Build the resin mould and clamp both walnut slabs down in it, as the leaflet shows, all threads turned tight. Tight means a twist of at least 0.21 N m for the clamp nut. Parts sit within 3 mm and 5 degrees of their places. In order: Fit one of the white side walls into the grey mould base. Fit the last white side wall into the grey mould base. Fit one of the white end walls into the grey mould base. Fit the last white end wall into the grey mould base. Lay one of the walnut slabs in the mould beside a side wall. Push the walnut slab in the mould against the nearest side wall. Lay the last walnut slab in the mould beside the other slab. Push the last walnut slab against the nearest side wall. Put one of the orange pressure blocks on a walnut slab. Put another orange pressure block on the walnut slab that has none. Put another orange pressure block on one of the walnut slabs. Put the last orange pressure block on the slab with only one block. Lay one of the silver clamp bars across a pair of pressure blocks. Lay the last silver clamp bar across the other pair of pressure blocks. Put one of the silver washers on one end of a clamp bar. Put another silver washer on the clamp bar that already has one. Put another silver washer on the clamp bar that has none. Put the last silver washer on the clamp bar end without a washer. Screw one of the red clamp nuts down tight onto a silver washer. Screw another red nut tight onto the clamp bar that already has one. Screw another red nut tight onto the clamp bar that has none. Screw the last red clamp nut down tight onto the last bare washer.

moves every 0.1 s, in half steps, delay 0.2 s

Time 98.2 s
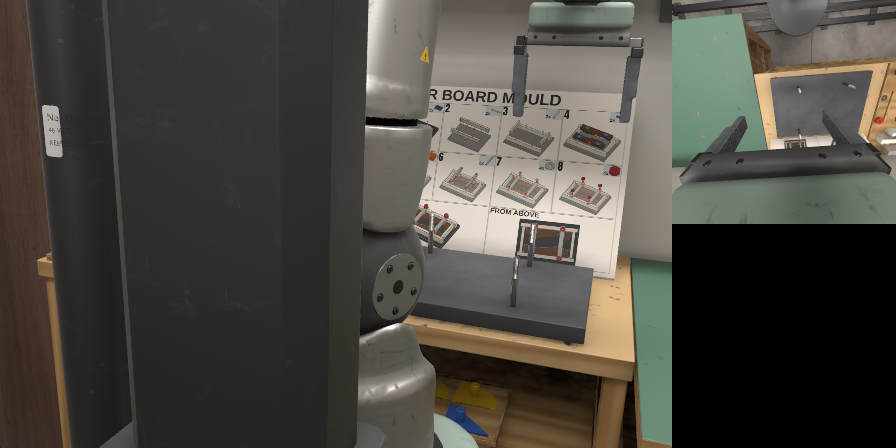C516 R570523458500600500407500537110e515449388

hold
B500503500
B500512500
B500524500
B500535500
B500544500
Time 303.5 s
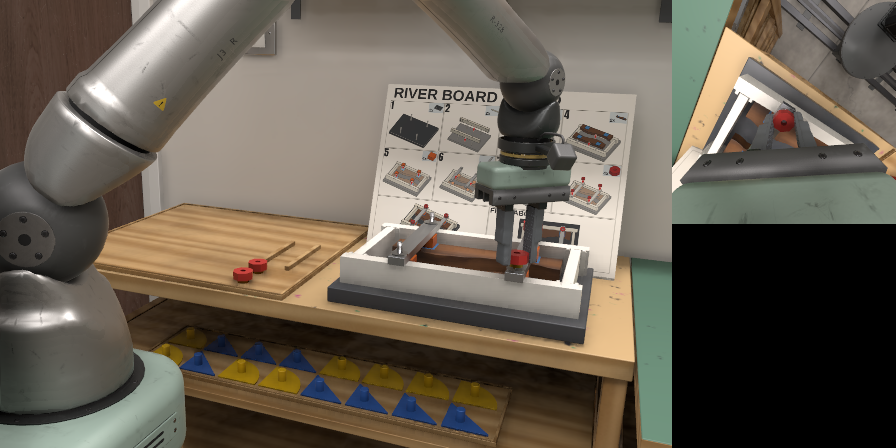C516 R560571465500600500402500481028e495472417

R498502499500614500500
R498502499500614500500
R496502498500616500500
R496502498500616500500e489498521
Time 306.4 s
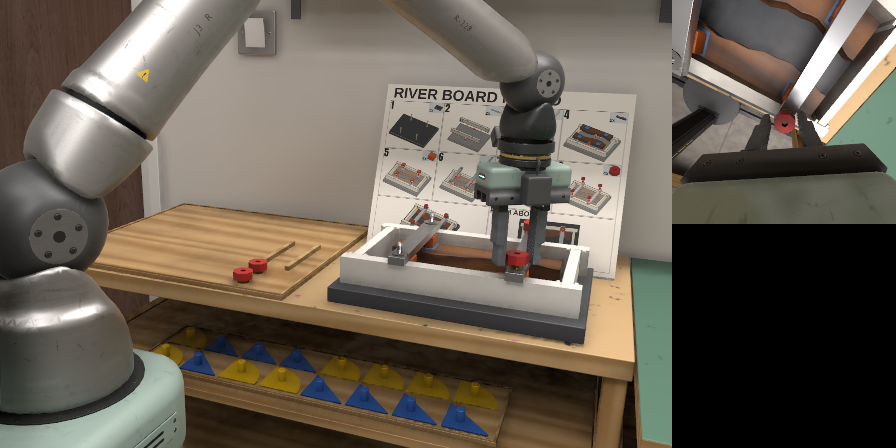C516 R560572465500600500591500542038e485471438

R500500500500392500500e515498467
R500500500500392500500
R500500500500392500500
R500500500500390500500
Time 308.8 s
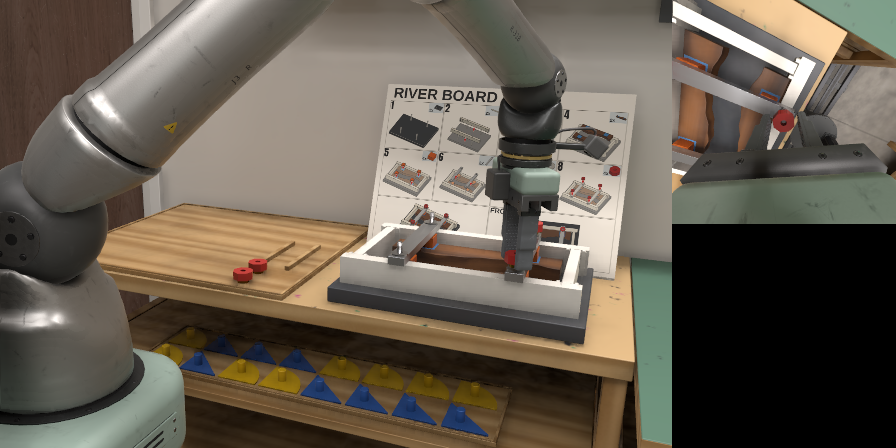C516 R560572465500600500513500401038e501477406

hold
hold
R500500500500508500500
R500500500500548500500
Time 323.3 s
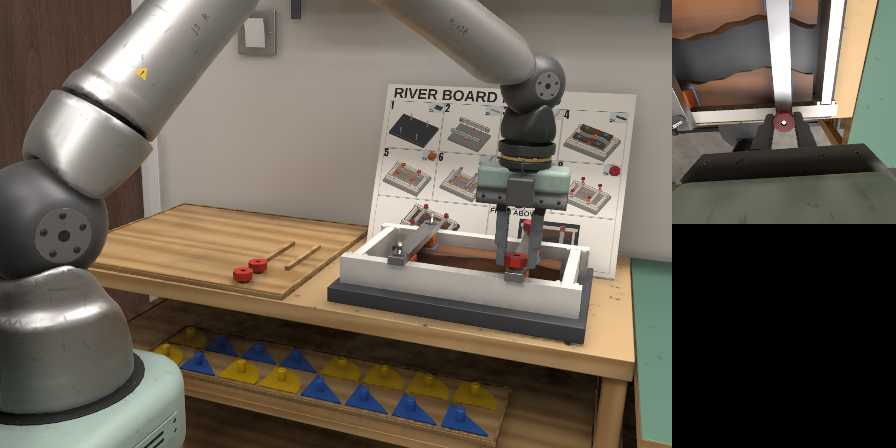C516 R560572465500600500591500459028e482472444

R499500502500504500513
hold
hold
hold
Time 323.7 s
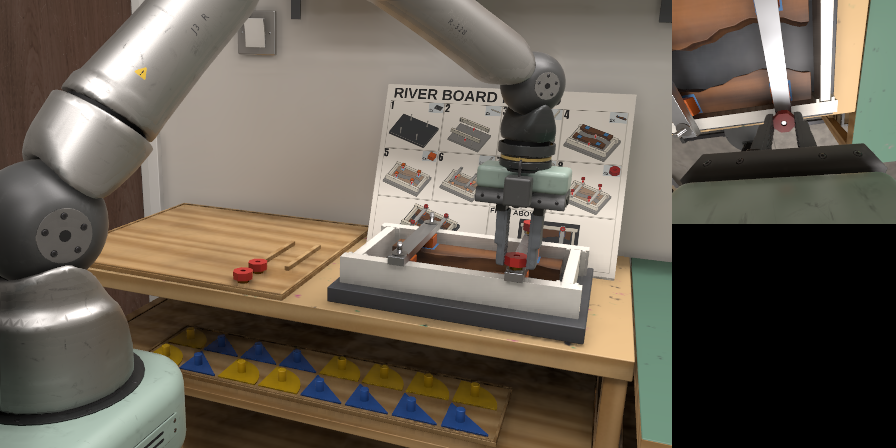C516 R560572465500600500590500457041e482472444

R500498500
R497480501500498500500
R492460503500492500500
R474458511500470500500
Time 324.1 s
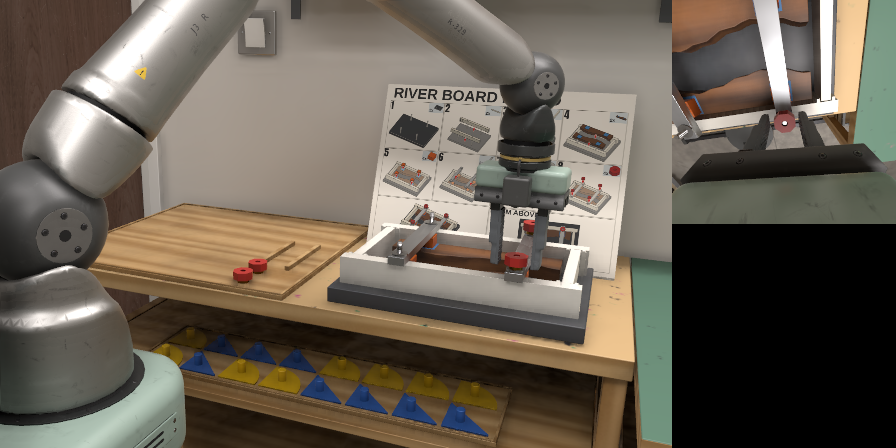C516 R559572465500600500590500456041e481472444

R455468522500448500500
R442484526500436500500
R439496527500430500500
R440500530500428500500
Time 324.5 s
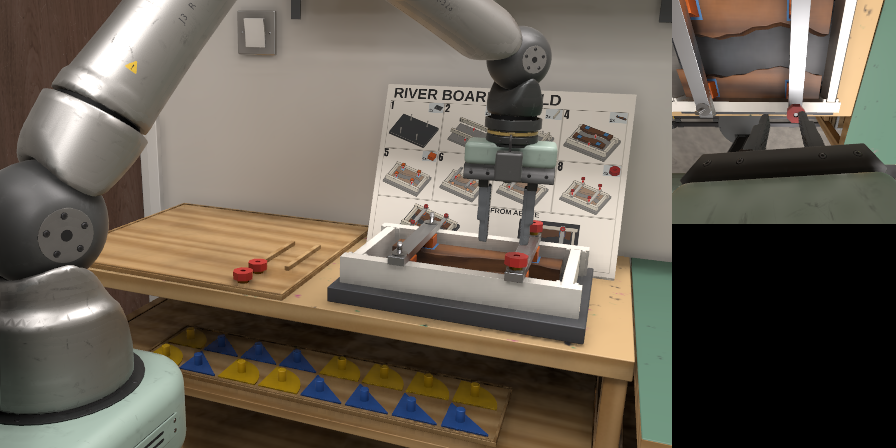C516 R552564469500600500599500483041e474466441

R437500531500428500500
R438500529500428500500
R438500529499430502500
R438500529499430502500
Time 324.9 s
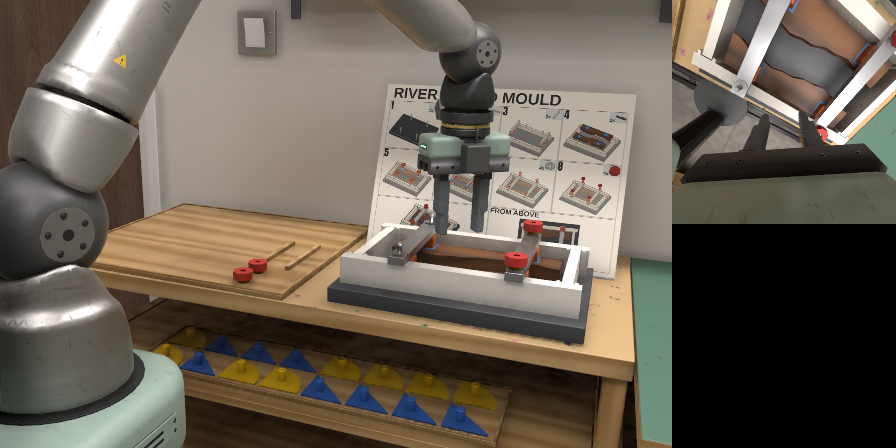C516 R538564475501600500592499539041e467461437

R438500529500428500500
R438500529500428500500
R438504529500430500500
R438506529499430502500
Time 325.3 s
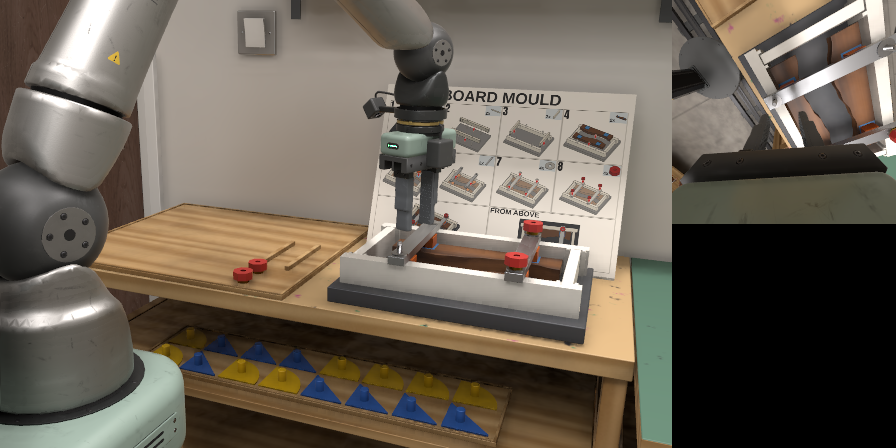C516 R524564482500600500558500582041e462458435

R438508529499430502500
R440512530500430500500
R438516529500428500500
R437518531500428500500
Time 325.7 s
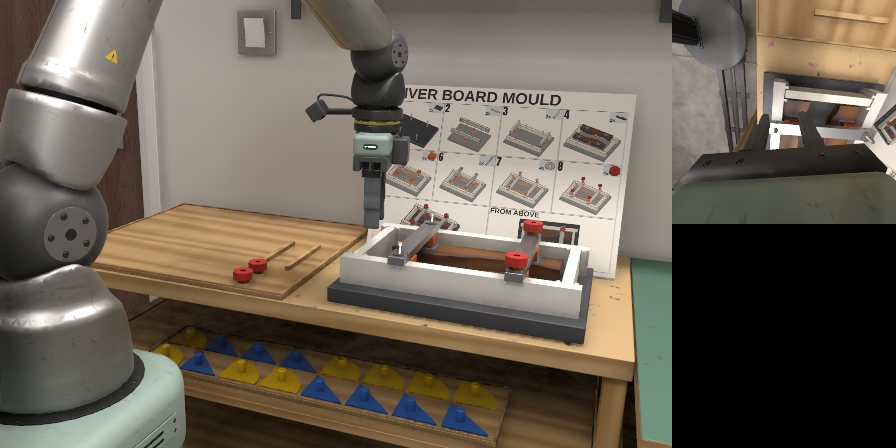C516 R511565489500600500506500600041e459456434

R440520530500430500500
R438520529501430503500
R438520529499430502500e504502504
R438518529500428500500
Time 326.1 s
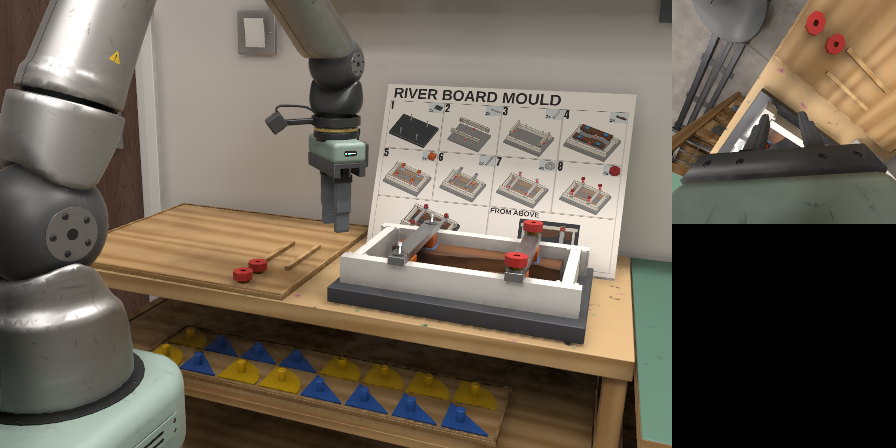C516 R497570495500600500452500588041e457456435

R439518527500428500500
R438520529500430500500
R440522530500432500500
R443524527502434501500
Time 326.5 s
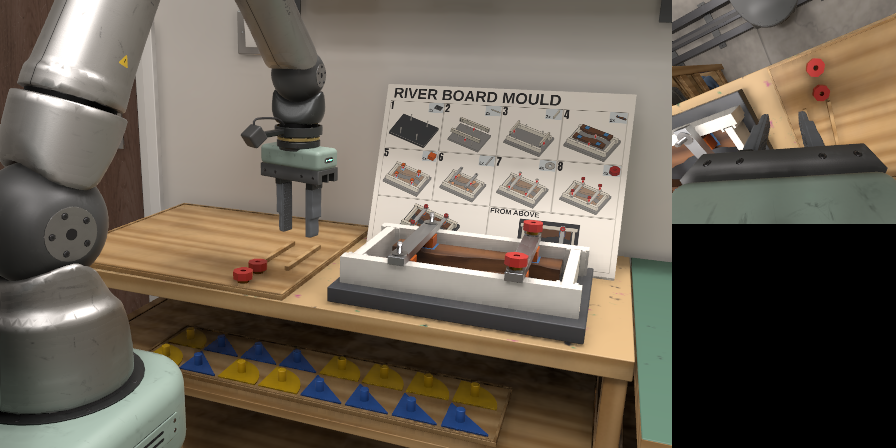C516 R483574502500600500413500549041e457457438

R447526525502440501500
R466532514500462500500
R486536506500484500500
R497522501
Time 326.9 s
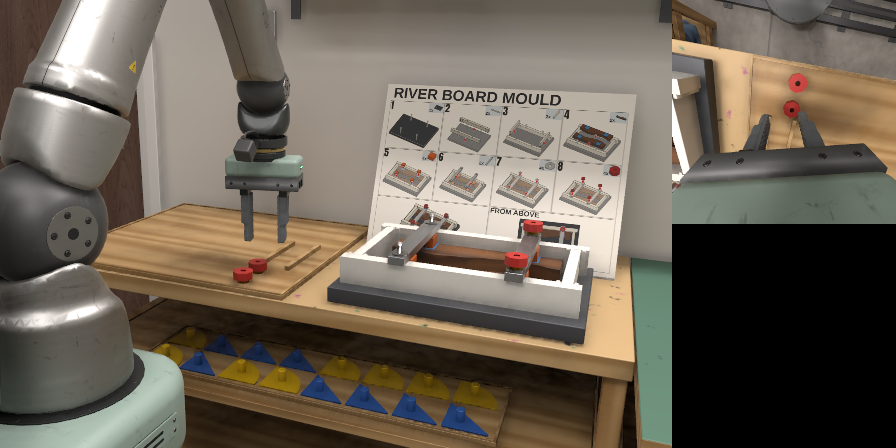C516 R471580507500600500400500503041e458460443

R500506500
R500500500
hold
R500502500
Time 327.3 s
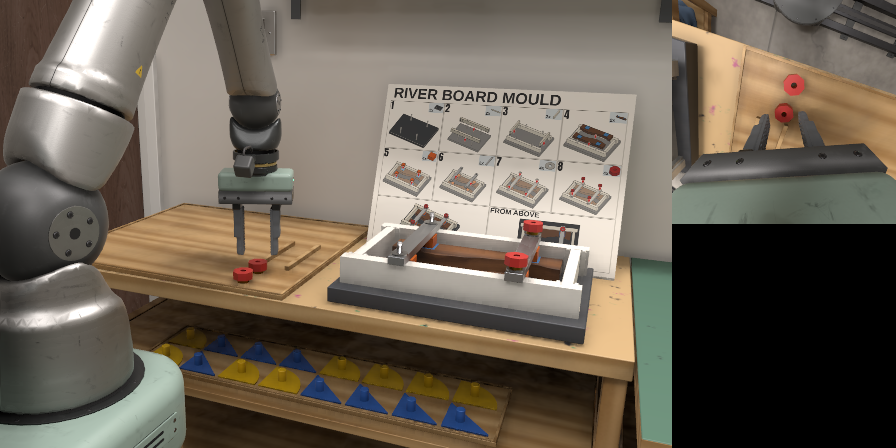C516 R470584508500600500400500500041e459461444

R500508500
R500516500
R500524500
R500526500
R500518500
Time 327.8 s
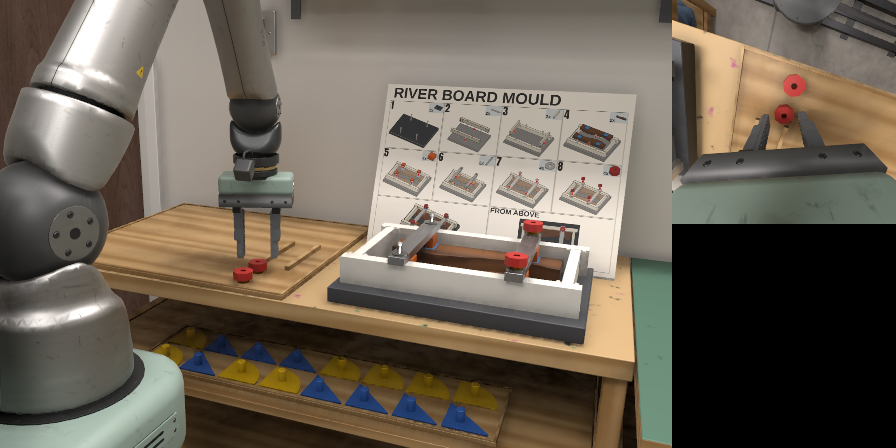C516 R470586508500600500400500500041e460462446

R500510500
hold
hold
R500498500500500500460
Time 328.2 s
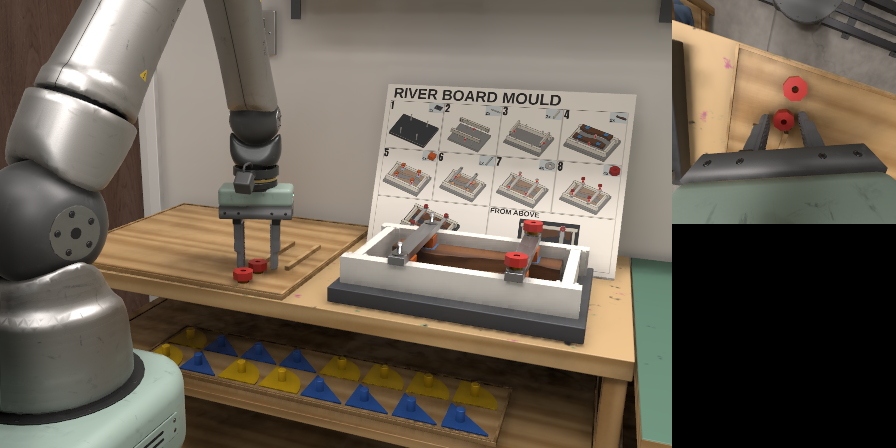C516 R470590508500600500400500500041e461463448

hold
R500500500
hold
hold
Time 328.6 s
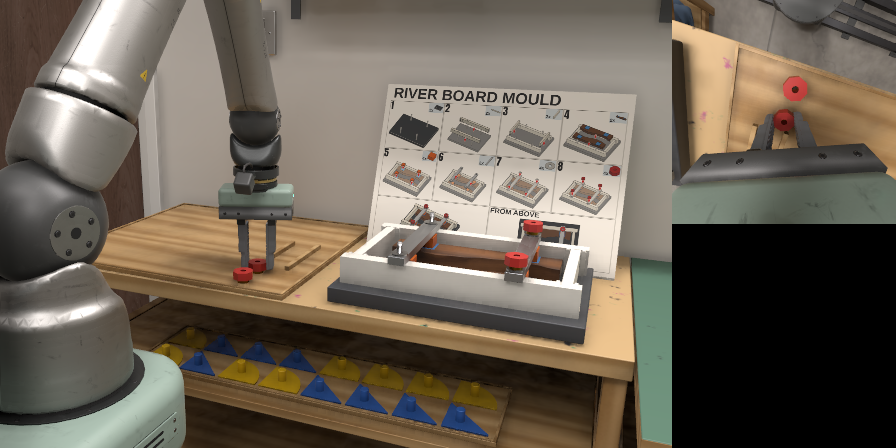C516 R470590508500600500400500500028e461463448

hold
R502480501500498500500
R510462503500492500500
R535454506500470500500
R557454511500450500500
R571462514500438500500
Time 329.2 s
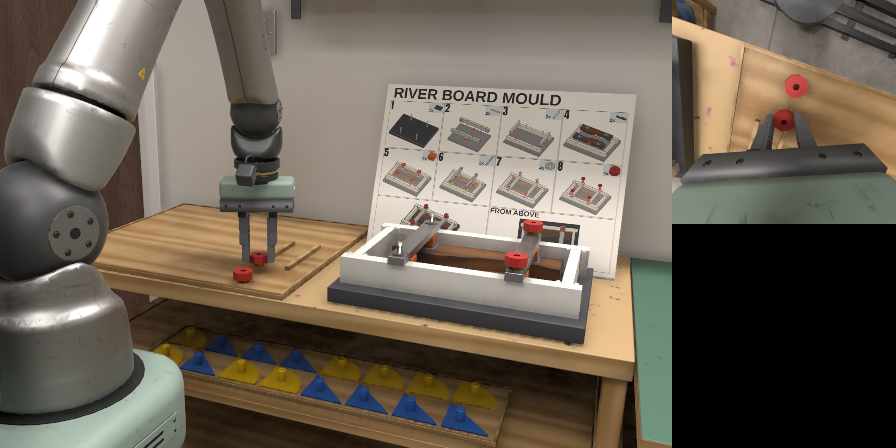C516 R472584508500600500400500494028e461461444

R577470517500432500500
R579474517500432500500
R580474516500432500500
R580474516500430500500
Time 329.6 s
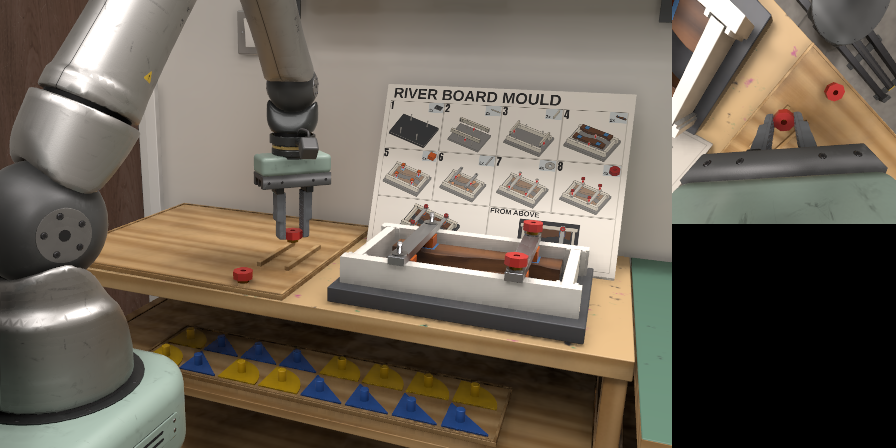C516 R488576511500600500415500448028e471464441

R580474516501430498500
R577474517501432498500
R577474517500432500500
R580474516500430500500
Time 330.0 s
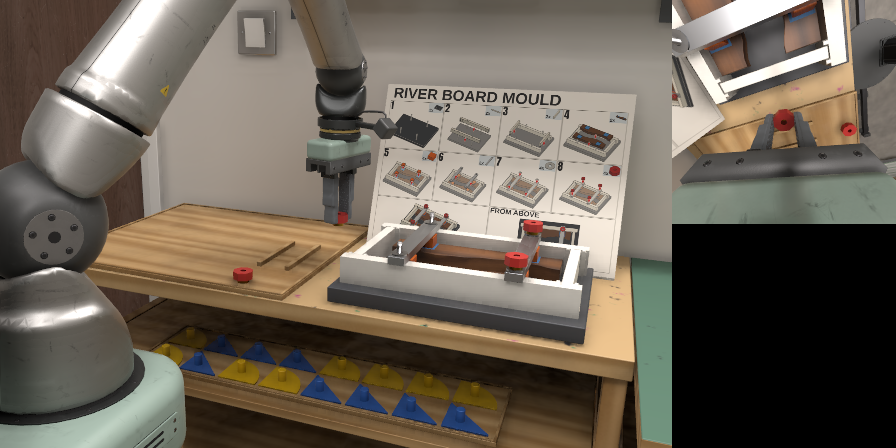C516 R506570515500600500454500411028e481469439

R580474516501430498500e551540497
R580474516501432498500
R578474515500432500500
R572480517500436500500
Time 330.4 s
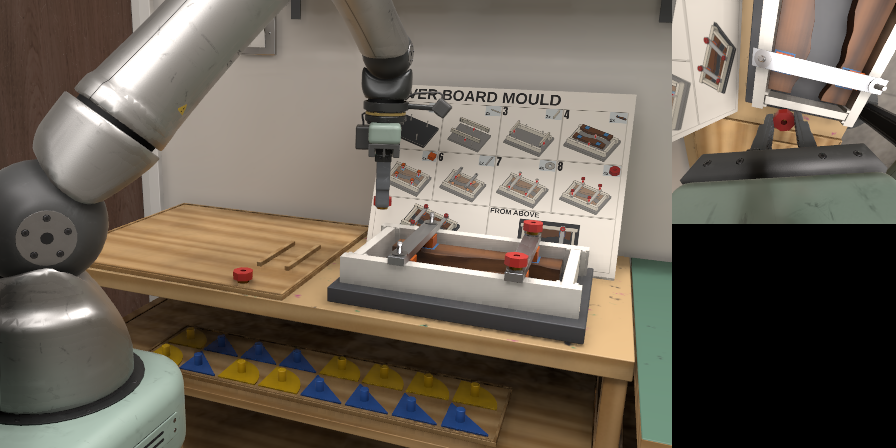C516 R523564519500600500506500400028e493478439

R565490513500444500500
R540508509501464498500
R516522504501484498500
R504518502
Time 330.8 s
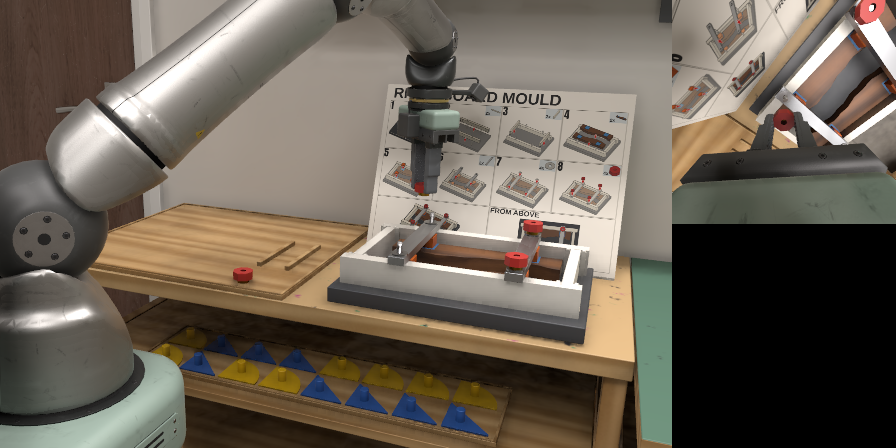C516 R539561522499600500549500413028e500487442

R503508499
R500502500
hold
hold
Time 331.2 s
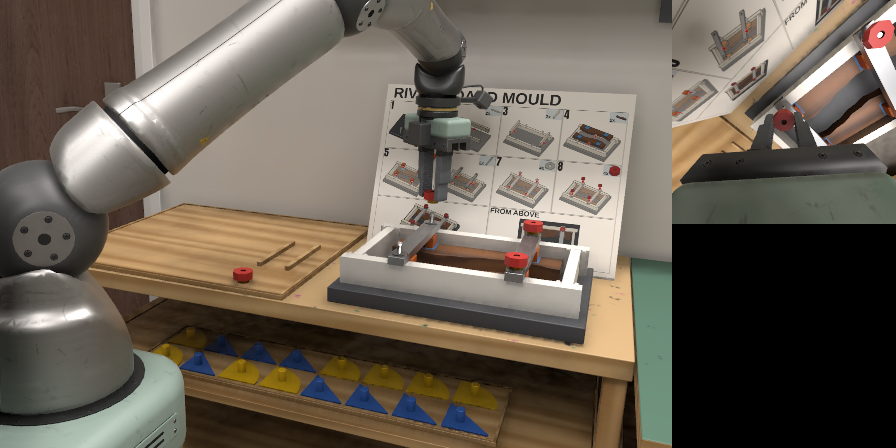C516 R540564522500600500552500415028e500488442

hold
R500502500
R500506500
R500510500
R500510500
R500512500
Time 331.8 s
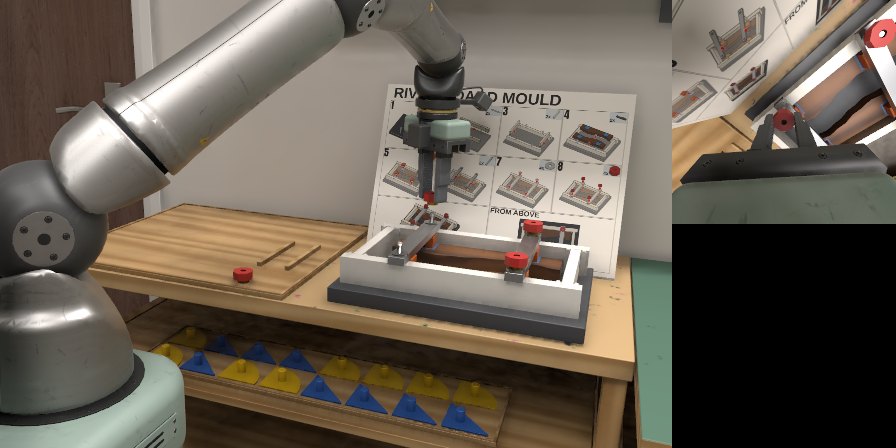C516 R540565522500600500552500415028e500489442

R500512500
R500512500
R498510499
R500510500
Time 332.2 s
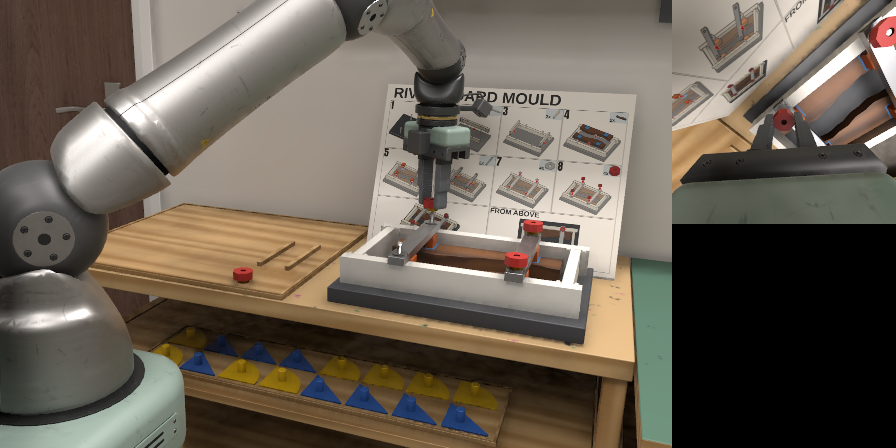C516 R540568522500600500552500415028e501489442

R500512500
R500512500
R500510500
R499508502
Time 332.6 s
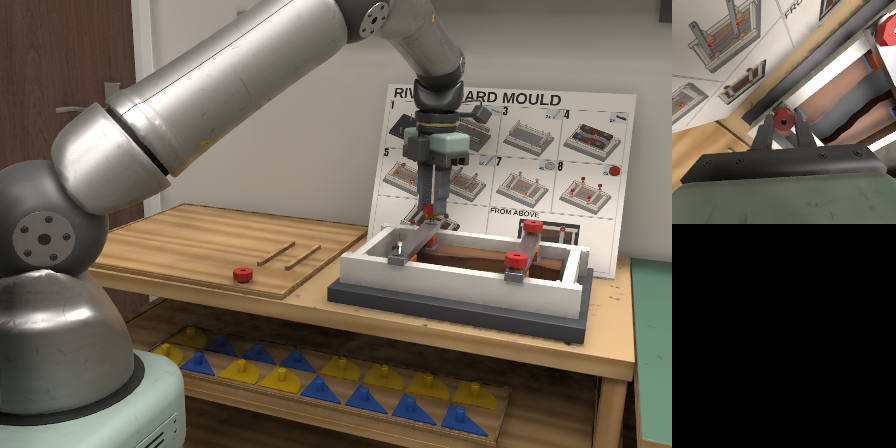C516 R540570522500600500552500415028e501490443

hold
hold
R499506502500548500500
R499506502502596501500
R499506502502612501500
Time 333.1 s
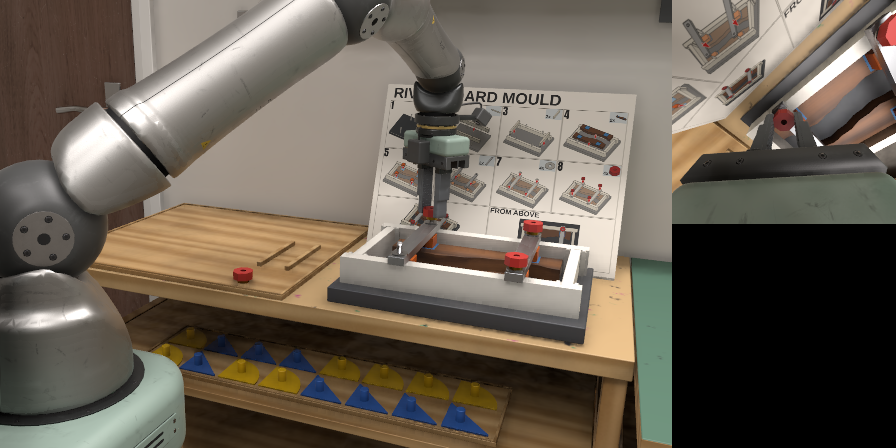C516 R540571522500600500547500412028e501490443

R499506502500614500500
R499506502500614500500
R499506502500614500500e485492512
R499506502500614500500
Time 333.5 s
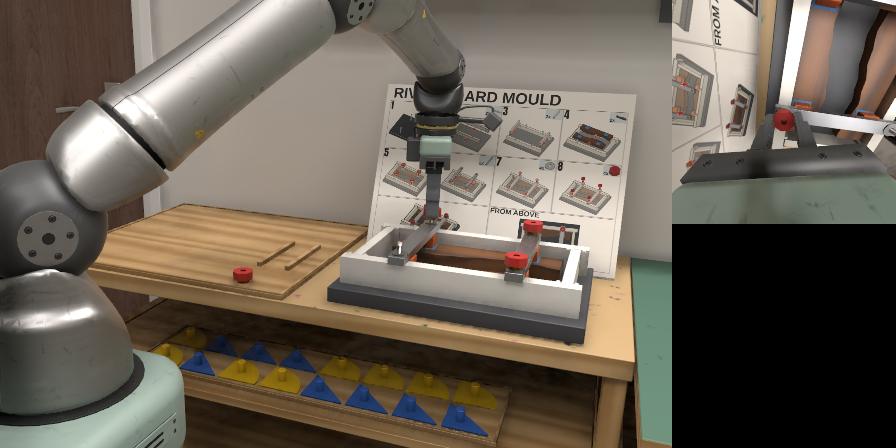C516 R540571522500600500465500406028e496487447

R499506502500614500500
R499506502500614500500
R499506502500614500500
R499506502500614500500
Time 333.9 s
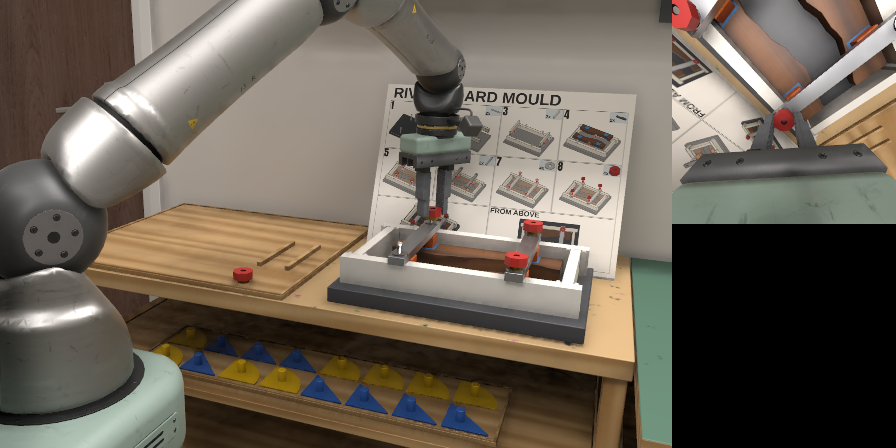C516 R540571522500600500406500467028e492485450

R499506502500614500500
R499506502500614500500
R499506502500614500500
R499506502500614500500
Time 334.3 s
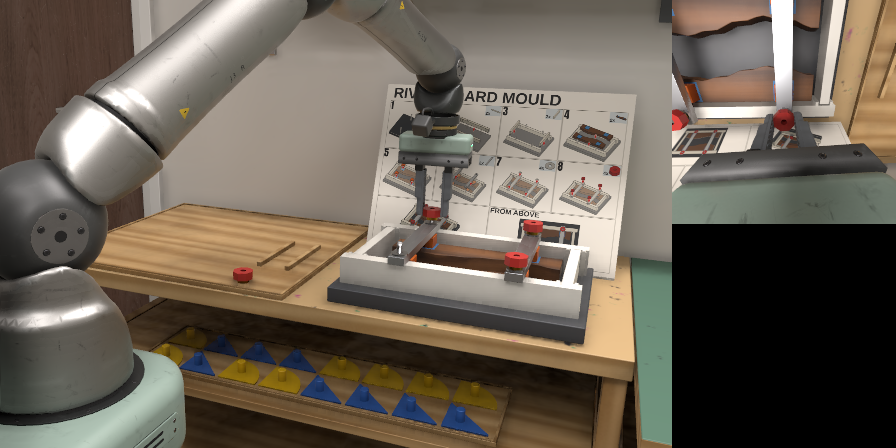C516 R540571522500600500414500551028e487483455

R499506502500614500500
R499506502500614500500
R499506502500614500500e484500514
R499506502500614500500
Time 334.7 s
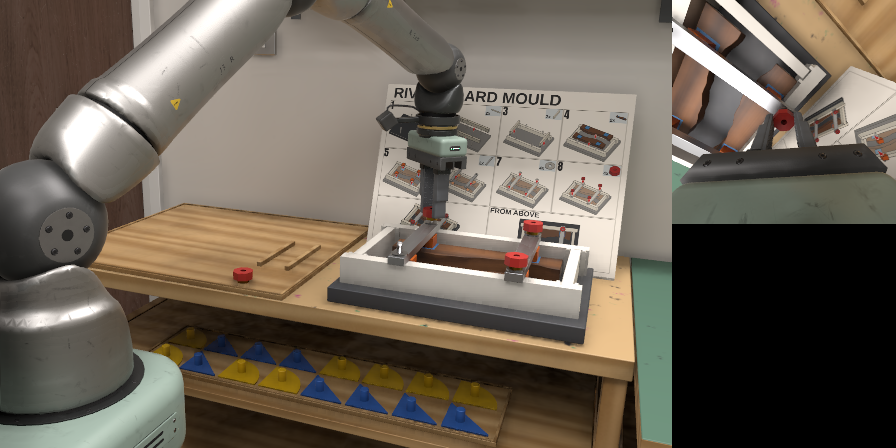C516 R540571522500600500484500599028e482483459

R499506502500614500500
R499506502500614500500
R499506502500614500500
R499506502500614500500
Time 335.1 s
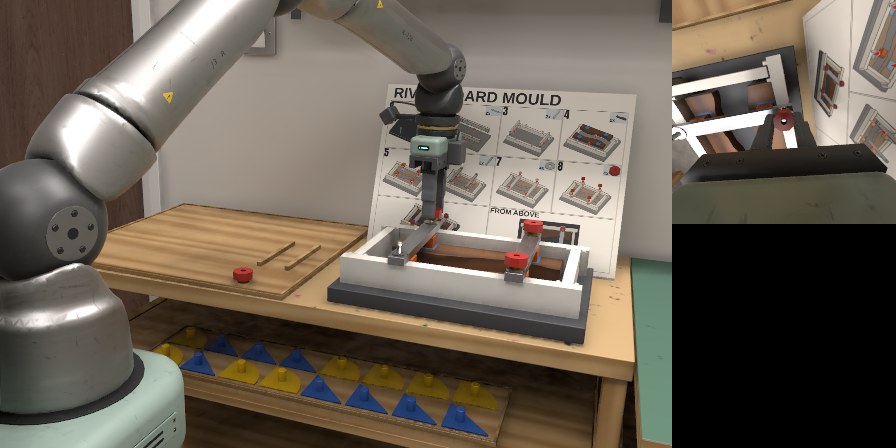C516 R540571522500600500565500576028e478483462

R499506502500614500500
R499506502500614500500
R497506501500606500500
R499506502500566500500
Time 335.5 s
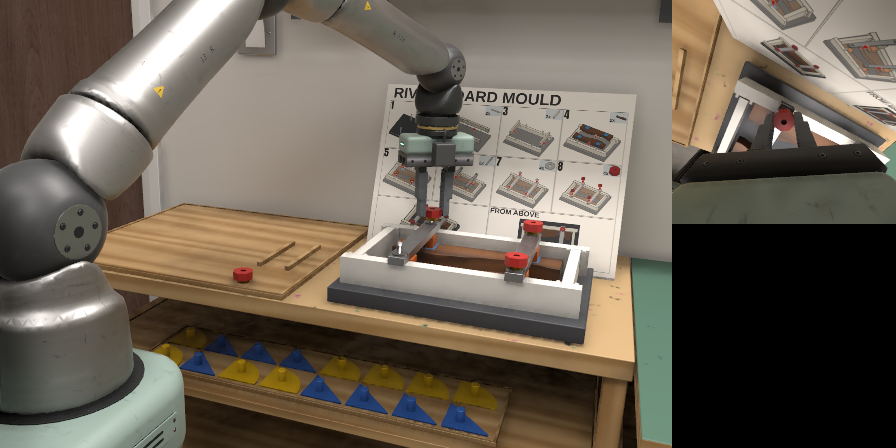C516 R540571522500600500600500499028e473484467

R499506502500524500510
hold
hold
hold
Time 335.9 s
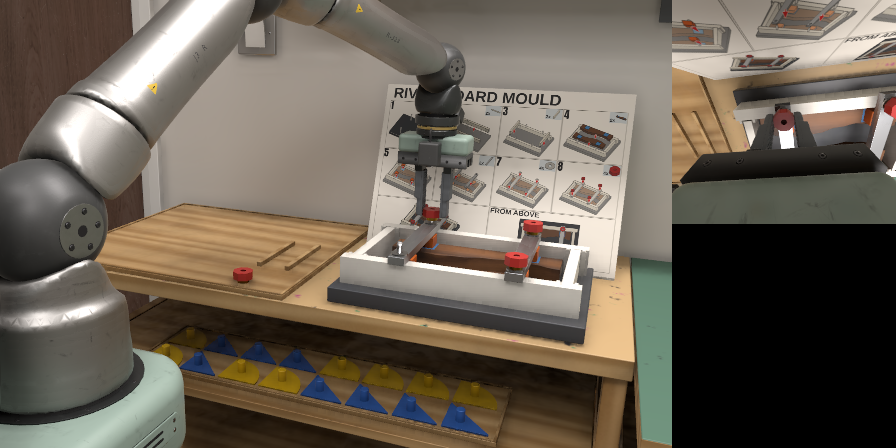C516 R540571522500600500591500459038e472485469

R500500500500492500500
R500500500500452500500
R500500500500412500500
R500500500500394500500
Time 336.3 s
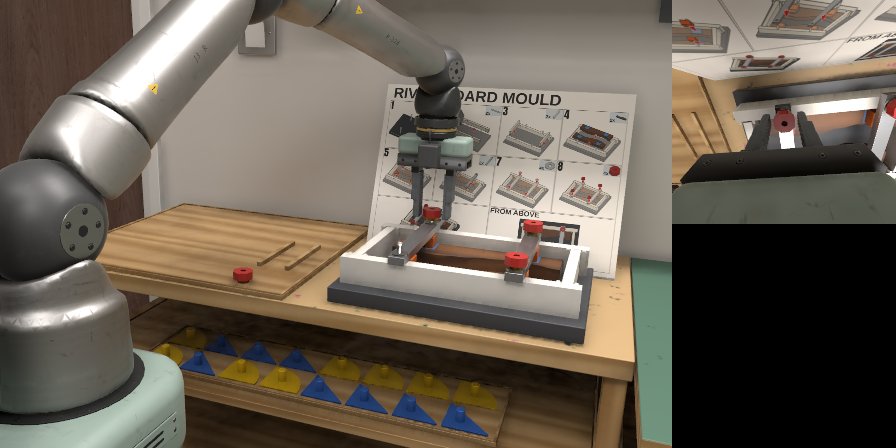C516 R540572522500600500594500467038e472485468

R500498500500392500500
R500498500500392500500
R500500500500390500500
R502502501500390500500e525498477
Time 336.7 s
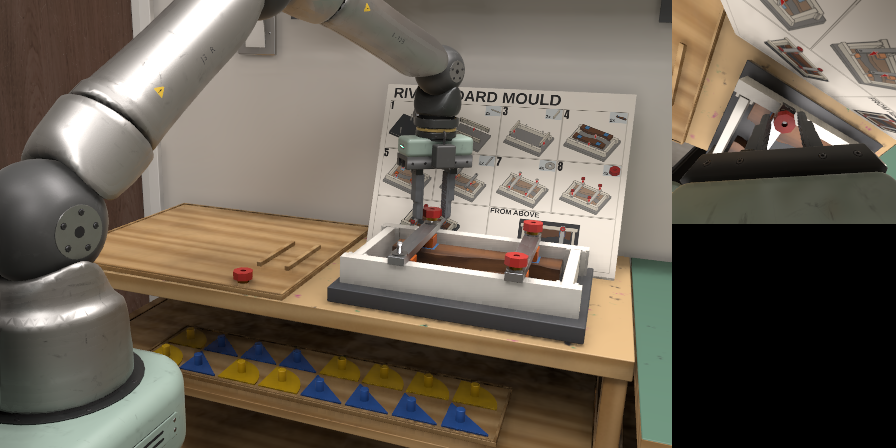C516 R539571522500600500589500545038e476483464

R500500500500392500500
R500500500500392500500
R499500502500392500500
R501500498499392502500
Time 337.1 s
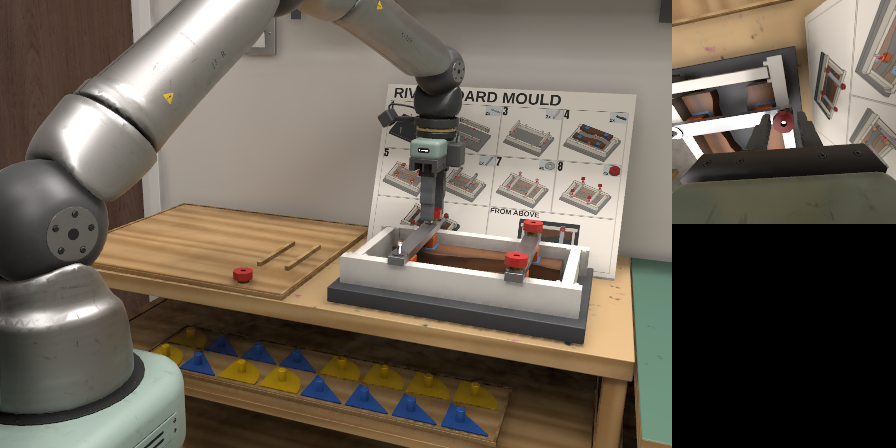C516 R540571522500600500525500597038e481483459

R501500498499392502500
R500500500500392500500
R499500502500390500500
R500500500500390500500
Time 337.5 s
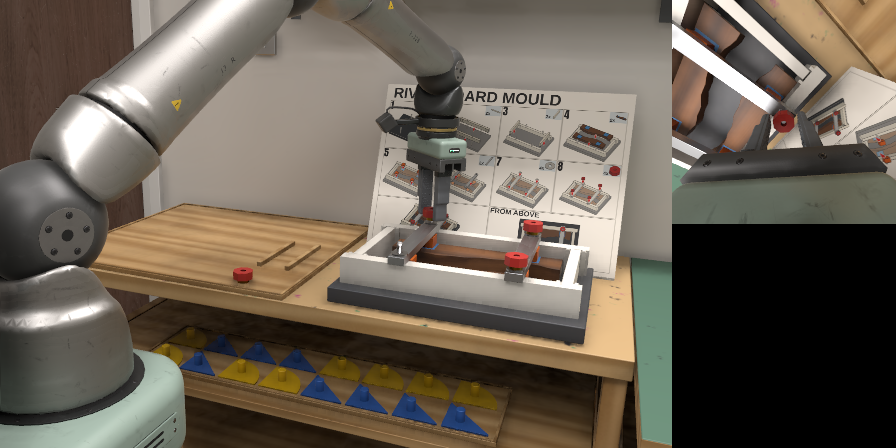C516 R540571522500600500444500583038e486483456

R500502500500392500500
R500500500500392500500
R500500500500392500500e524508479
R500500500500392500500
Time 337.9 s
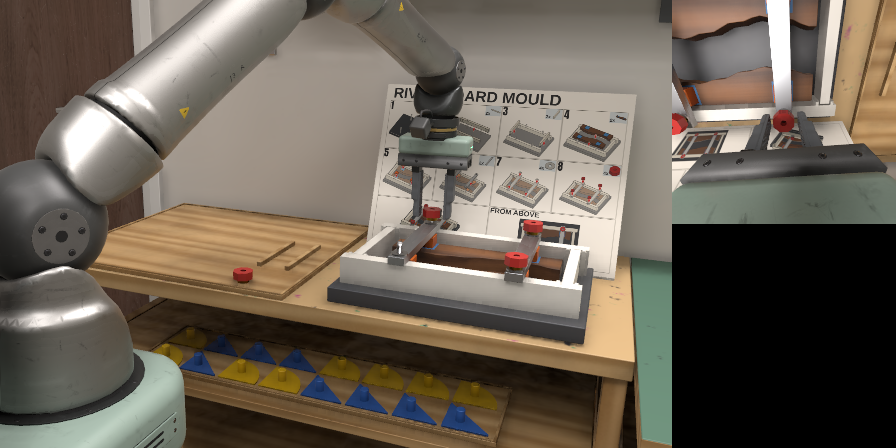C516 R539572522500600500401500513038e490484452

R500500500500392500500
R500500500500390500500
R501500498500390500500
R500500500500392500500
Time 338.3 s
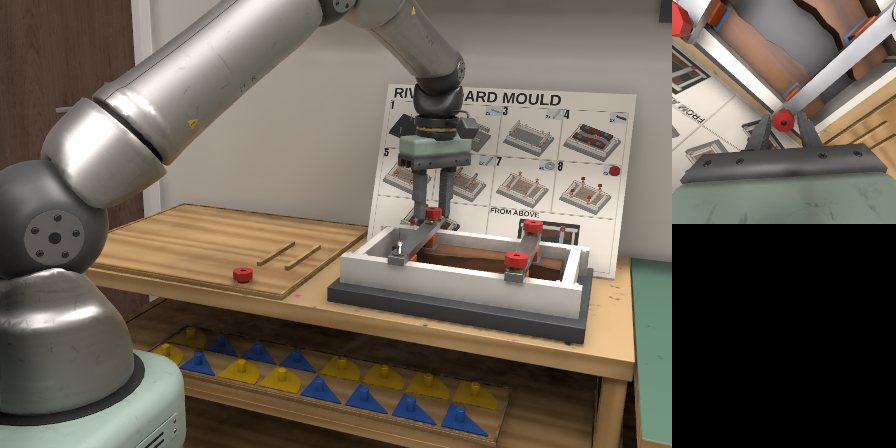C516 R539571522500600500424500435038e495486448

R499500502500392500500
R500500500500392500500
R500500500502400501500
R500500500502438501500
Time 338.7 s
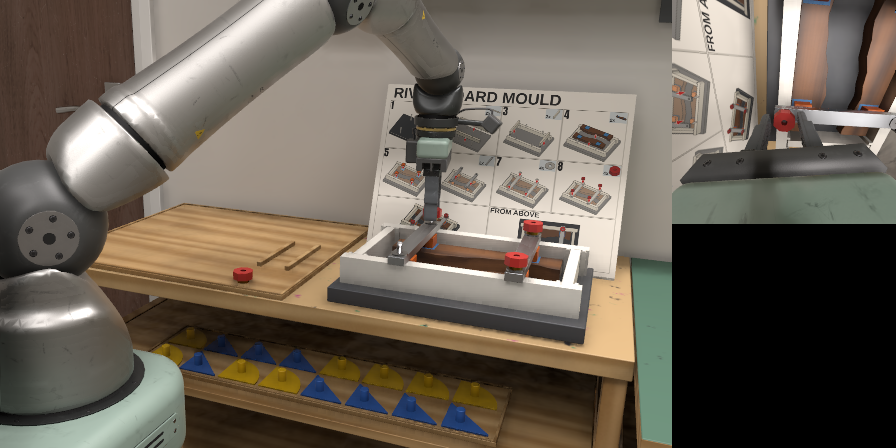C516 R540571522500600500499500400038e499489445

R500502500500480500500
hold
R500500500500500500500
hold
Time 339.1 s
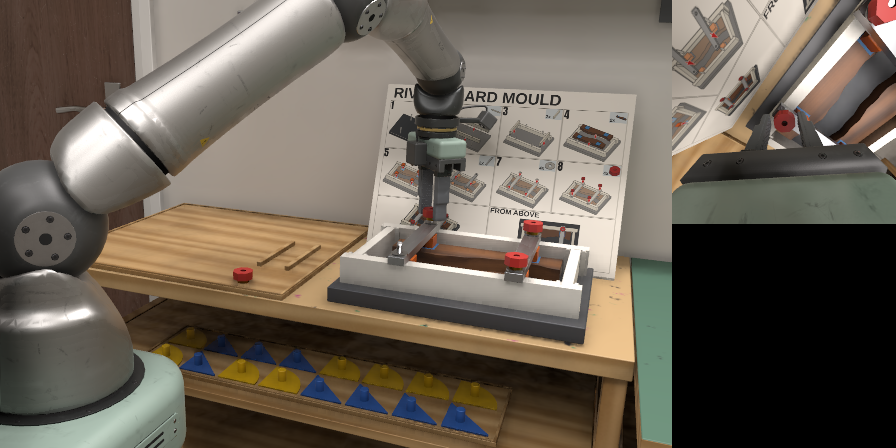C516 R540572522500600500536500407038e501490444

R500500500500500500462
hold
hold
hold
R499500502500508500500
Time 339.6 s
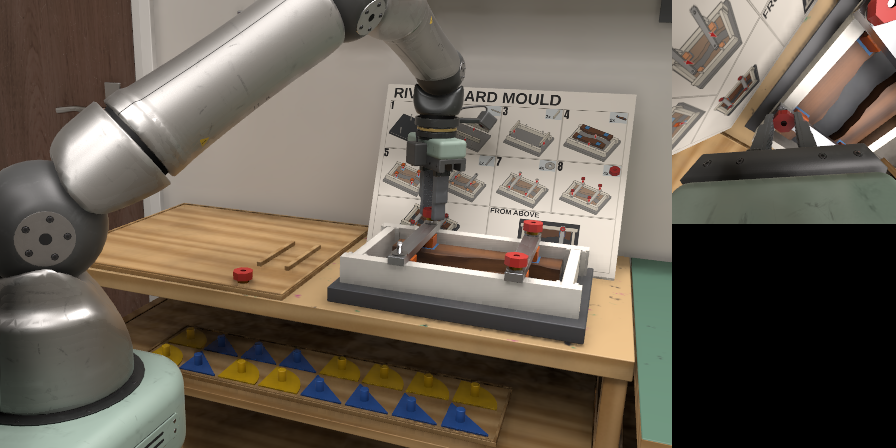C516 R540571522500600500536500407028e501490444

R499500502500550500500e496498503
R499500502500594500500
R499500502500612500500
R499500502500616500500
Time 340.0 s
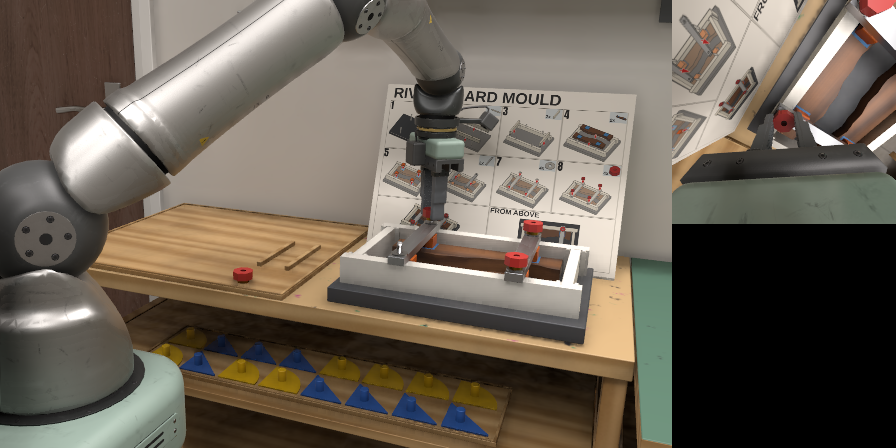C516 R540571522500600500510500401028e499489445

R499500502500616500500
R499500502500616500500
R499500502500616500500
R499500502500616500500
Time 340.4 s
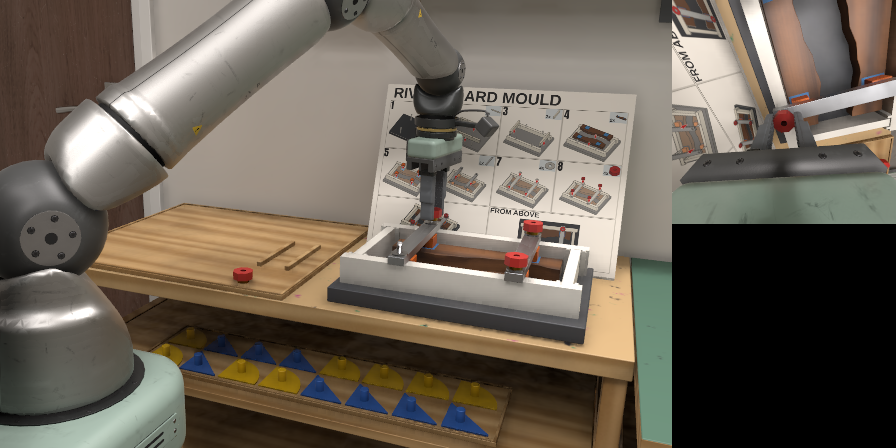C516 R540572522500600500429500430028e494486449

R499500502500616500500
R499500502500616500500
R499500502500616500500
R499500502500616500500e484496514
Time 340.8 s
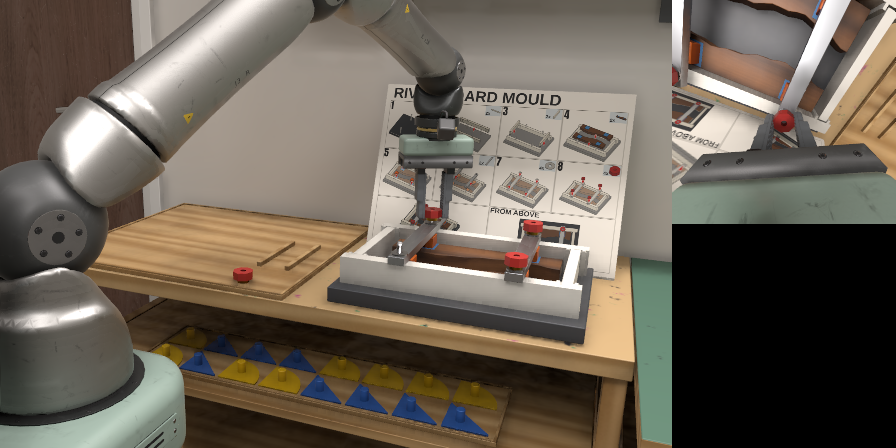C516 R540572522500600500400500501028e490484452

R499500502500616500500
R499500502500616500500
R499500502500616500500
R499500502500616500500
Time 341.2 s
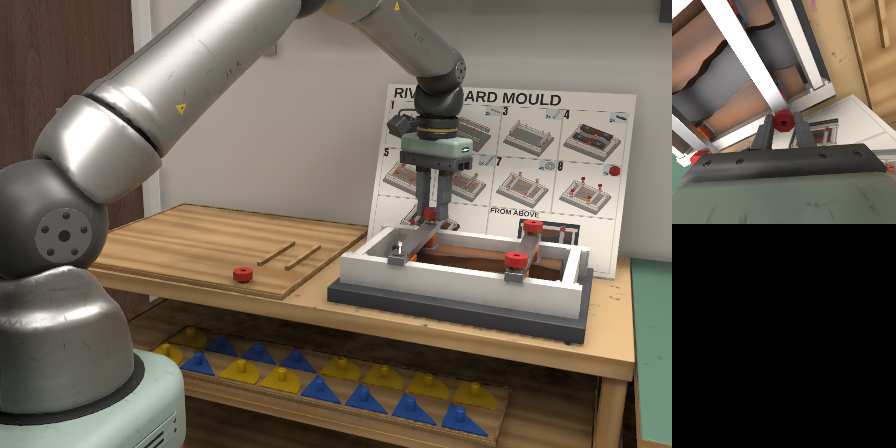C516 R540572522500600500448500585028e485483457

R499500502500614500500
R499500502500614500500
R499500502500616500500
R499500502500616500500
